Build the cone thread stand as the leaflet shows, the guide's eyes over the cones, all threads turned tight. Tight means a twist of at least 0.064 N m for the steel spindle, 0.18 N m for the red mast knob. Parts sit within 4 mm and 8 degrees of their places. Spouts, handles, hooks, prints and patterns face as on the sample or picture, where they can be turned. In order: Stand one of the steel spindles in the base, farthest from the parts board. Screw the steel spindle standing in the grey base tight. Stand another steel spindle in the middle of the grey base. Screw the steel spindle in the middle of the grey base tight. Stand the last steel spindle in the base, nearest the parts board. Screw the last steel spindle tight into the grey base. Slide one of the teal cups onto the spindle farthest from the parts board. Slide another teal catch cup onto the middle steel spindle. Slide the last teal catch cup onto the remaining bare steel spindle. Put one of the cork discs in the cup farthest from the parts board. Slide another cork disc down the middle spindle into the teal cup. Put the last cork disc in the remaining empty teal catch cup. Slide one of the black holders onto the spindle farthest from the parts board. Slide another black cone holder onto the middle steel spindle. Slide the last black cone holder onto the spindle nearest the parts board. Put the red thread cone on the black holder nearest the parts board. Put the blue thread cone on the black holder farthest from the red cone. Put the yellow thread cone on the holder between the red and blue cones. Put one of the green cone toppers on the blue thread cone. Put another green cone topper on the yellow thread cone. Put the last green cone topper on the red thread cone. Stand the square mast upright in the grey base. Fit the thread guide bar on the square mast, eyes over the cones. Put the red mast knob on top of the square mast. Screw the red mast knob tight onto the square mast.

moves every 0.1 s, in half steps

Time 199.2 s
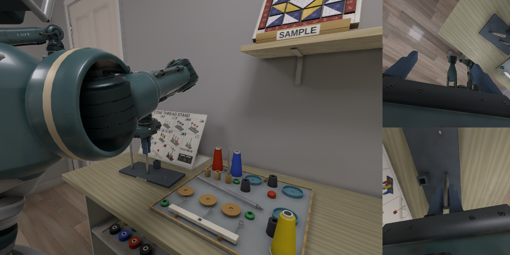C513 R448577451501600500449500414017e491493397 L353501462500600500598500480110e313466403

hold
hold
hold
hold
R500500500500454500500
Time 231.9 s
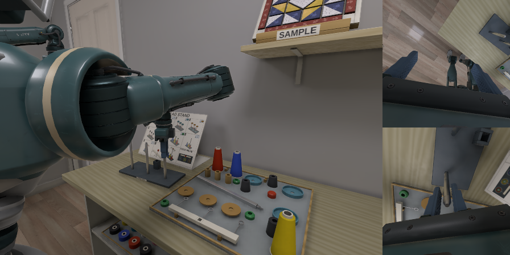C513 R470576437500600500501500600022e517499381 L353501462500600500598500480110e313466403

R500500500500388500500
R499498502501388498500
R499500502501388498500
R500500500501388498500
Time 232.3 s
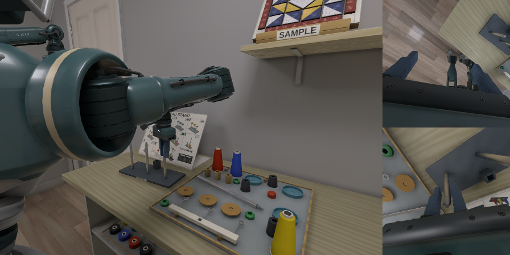C513 R470576437500600500427500568022e517500381 L353501462500600500598500480110e313466403

R500500500501388498500
R500500500500388500500e501500498
R500500500500388500500
R500500500501388498500
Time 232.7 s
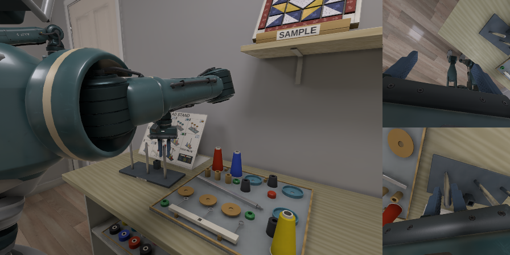C513 R470576437500600500400500492022e517501381 L353501462500600500598500480110e313466403

R500500500501396498500
R500500500500434500500
R500500500500476500500
R500500500
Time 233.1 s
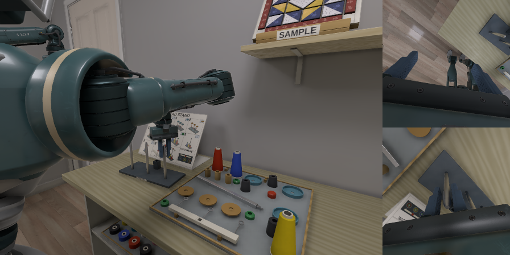C513 R470576437500600500411500454022e517502381 L353501462500600500598500480110e313466403

R500500500500500500478
hold
hold
hold
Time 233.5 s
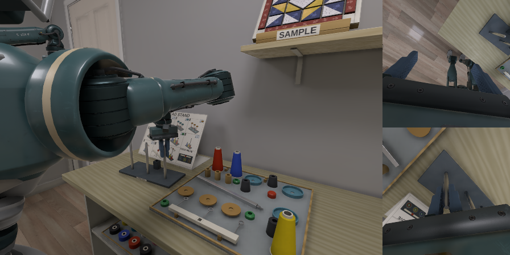C513 R470576437500600500411500454012e517502381 L353501462500600500598500480110e313466403

R502500501500508500500
R502500501500546500500e501494498
R502500501499588502500
R502500501499610502500
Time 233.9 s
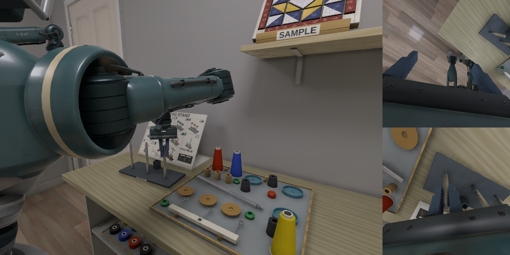C513 R470576437500600500400500495012e517501381 L353501462500600500598500480110e313466403

R503500500499614502500e497490500
R503500500499614502500
R503500500499614502500
R503500500499614504500
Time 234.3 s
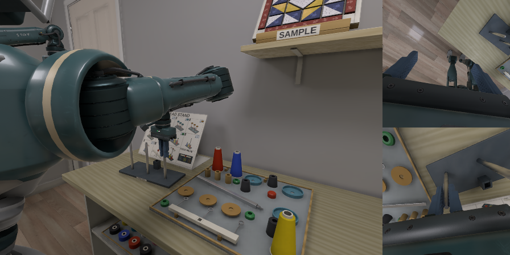C513 R470576437501600500429500571012e516500382 L353501462500600500598500480110e313466403

R503502500499614504500
R504502501499614504500
R504502498500614503500e501492498
R504502498500614503500
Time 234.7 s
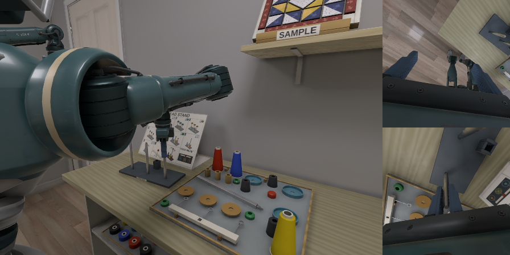C513 R470576437500600500504500600012e516499382 L353501463500600500598500480110e313466403

R504502498500614503500
R504502498500614503500
R505502497499614502500e498488499
R505502497499614502500
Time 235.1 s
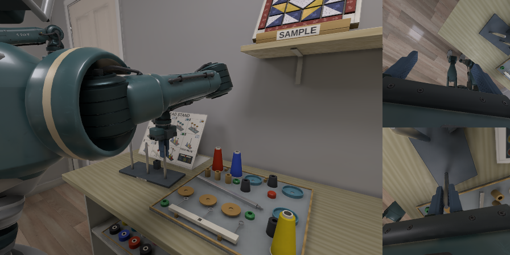C513 R470576438500600500577500564012e515498382 L353501463500600500598500480110e313466403

R504502495499614502500
R504502495499614502500
R504502495499614502500
R502502494499612502500
